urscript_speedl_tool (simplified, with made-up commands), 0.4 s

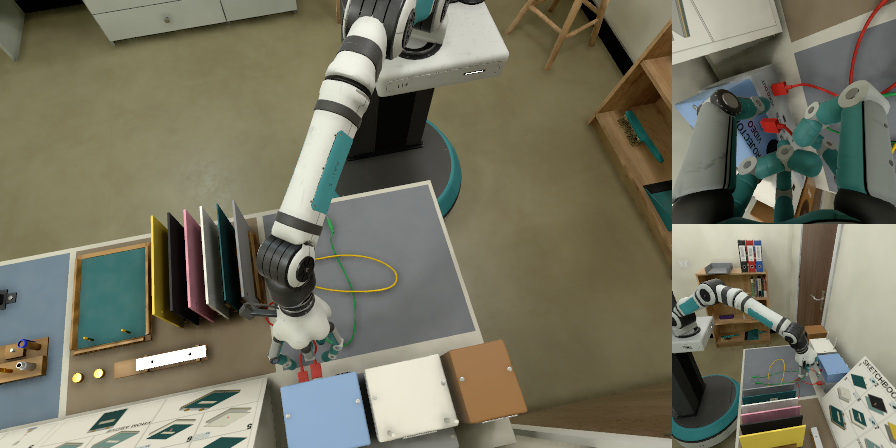R -78 820 96, 8 90 -43, 88 14 45, 51, tips 0 -39 147, 26 -8 108, 20 28 146, -16 22 147, 20 7 93. Base. Camera 927, -3 91 40, 100 4 0

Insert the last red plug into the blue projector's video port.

speedl(in_tool([-0.002, 0.006, 0.029, 0.00, 0.00, 0.00]), a=5)
rq_move(173)
set_thumb([0.000, 0.000, 0.000])
set_index([0.000, 0.000, 0.000])
set_middle([0.000, 0.000, 0.000])
set_ring([0.000, 0.000, 0.000])
set_little([0.000, 0.000, 0.000])
set_base([0.000, 0.000, 0.000])
